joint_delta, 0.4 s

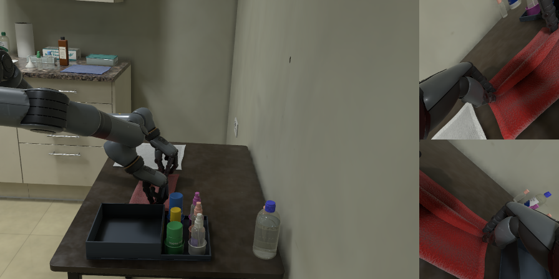R joints 88 14 -101 65 -126 55 -89, 599 103 778, 5 0 -100, 100 -3 5, 0, tips 16 34 124, 24 51 125, 6 51 125, -14 43 56. L joints 13 40 -14 94 42 -58 2, 613 330 776, 1 -1 -100, -96 27 -1, 0, tips 17 -36 125, 24 -52 125, 6 -52 124, -14 -43 56. Torso joints 621. Base. Camera 695 -1025 1420, 5 94 -35, 100 -3 6

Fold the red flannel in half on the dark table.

R497497498495496497502500t506537483i498480491m500484490r500500500 L500498498496497506498500t505463481i498520491m500515491r500500500 B500500500
